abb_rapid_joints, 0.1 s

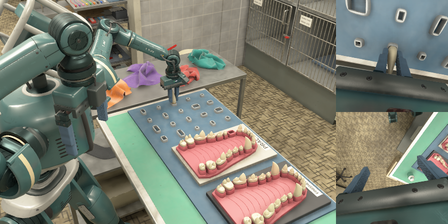R joints 164 38 -116 97 -33 109 -125, 299 -186 477, 0 0 -100, 0 100 0, 110. L joints 63 116 -92 96 -80 62 -66, 188 640 40, 1 1 -100, -69 -73 -1, 18. Torso joints 394. Base. Camera 654 -656 910, -29 77 -57, 94 35 -1
T_ROB_R: MoveAbsJ [163.5,38.3,-115.6,96.5,-32.8,109.0,-125.1], vmax, fine, tool0;
T_ROB_R: g_MoveTo 110.0;
T_ROB_L: MoveAbsJ [63.0,115.7,-92.0,95.7,-80.3,62.2,-65.8], vmax, fine, tool0;
T_ROB_L: g_MoveTo 18.1;
Set_torso [394.2];
Set_base [0.0,0.0,0.0];

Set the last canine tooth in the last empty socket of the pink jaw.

T_ROB_R: MoveAbsJ [163.6,38.4,-115.6,96.5,-32.8,109.0,-125.1], vmax, fine, tool0;
T_ROB_L: MoveAbsJ [62.9,116.2,-91.0,96.0,-80.2,63.1,-65.9], vmax, fine, tool0;
T_ROB_L: g_MoveTo 0.1;
Set_base [-0.1,-0.1,0.0];
